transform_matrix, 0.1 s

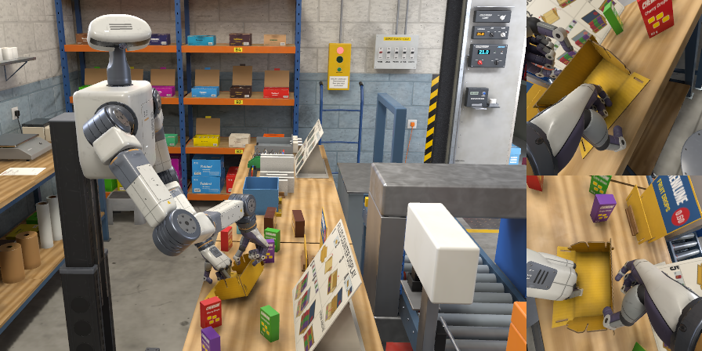R 435 -46 107, -26 -23 -94, 71 62 -35, 38, tips 15 9 115, 16 82 116, 6 44 74, -10 40 66, -21 39 60. L 333 0 -2, 2 -1 -100, -83 56 -2, 27, tips 17 -18 106, 16 -75 107, 6 -44 75, -10 -40 66, -22 -39 59. Base. Camera 500 -1611 890, -1 96 -29, 100 1 1
right matrix: -0.657 0.707 -0.261 0.435 0.754 0.617 -0.227 -0.046 0.001 -0.345 -0.938 0.107; gripper: 0.038; thumb: 0.015 0.009 0.115; index: 0.016 0.082 0.116; middle: 0.006 0.044 0.074; ring: -0.010 0.040 0.066; little: -0.021 0.039 0.060
left matrix: -0.561 -0.827 0.017 0.333 -0.828 0.561 -0.015 0.000 0.002 -0.022 -1.000 -0.002; gripper: 0.027; thumb: 0.017 -0.018 0.106; index: 0.016 -0.075 0.107; middle: 0.006 -0.044 0.075; ring: -0.010 -0.040 0.066; little: -0.022 -0.039 0.059
base: 0.000 0.000 0.000

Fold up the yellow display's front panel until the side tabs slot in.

right matrix: -0.658 0.707 -0.260 0.441 0.753 0.618 -0.226 -0.048 0.001 -0.344 -0.939 0.102; gripper: 0.039; index: 0.015 0.083 0.116; middle: 0.006 0.044 0.075; little: -0.022 0.039 0.060
left matrix: -0.562 -0.827 0.033 0.334 -0.827 0.561 -0.024 0.001 0.001 -0.040 -0.999 -0.003; gripper: 0.031; index: 0.014 -0.084 0.111; middle: 0.006 -0.044 0.074; little: -0.021 -0.039 0.060
